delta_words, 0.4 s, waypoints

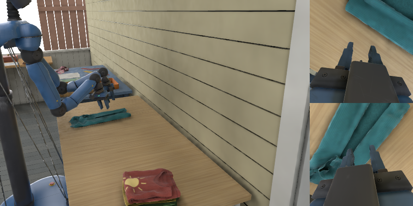R -375 657 1842, 18 97 18, 95 -12 -30, 40. L -359 665 2026, 18 98 2, -68 14 -72, 40. Base. Camera 753, -1 33 95, 100 3 0

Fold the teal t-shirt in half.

R right 102 down 14 away 24 tipnear 7 ccw 27 tipright 1 L right 55 down 12 near 5 tipaway 1 cw 13 tipleft 2 B500500500
